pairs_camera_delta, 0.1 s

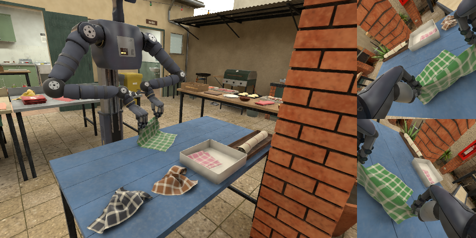R -217 42 1062, -4 95 32, 98 10 -18, 0, tips 15 43 124, 22 52 126, 6 51 125, -13 47 122, -28 49 109. L -151 -19 1249, -5 95 32, -90 -18 40, 0, tips 15 -43 124, 22 -53 126, 5 -51 125, -13 -47 122, -27 -49 109. Base. Camera 529, 4 -95 -32

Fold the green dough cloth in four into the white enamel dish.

R: position x=+17 y=+10 z=+2 rotation rx=-0.2 ry=-0.7 rz=-0.9 thumb thumb_x=+6 thumb_y=+38 thumb_z=-23 index index_x=-3 index_y=-24 index_z=-12 middle middle_x=-1 middle_y=-11 middle_z=-6 ring ring_x=+0 ring_y=+0 ring_z=+0 little little_x=+0 little_y=+0 little_z=+0 | L: position x=+12 y=+10 z=+4 rotation rx=-0.2 ry=-0.7 rz=-0.9 thumb thumb_x=+6 thumb_y=-37 thumb_z=-22 index index_x=-4 index_y=+26 index_z=-13 middle middle_x=+0 middle_y=+13 middle_z=-6 ring ring_x=+0 ring_y=-1 ring_z=+0 little little_x=+0 little_y=-1 little_z=+0 | base forward=+0 left=+0 turn_left=+0.0
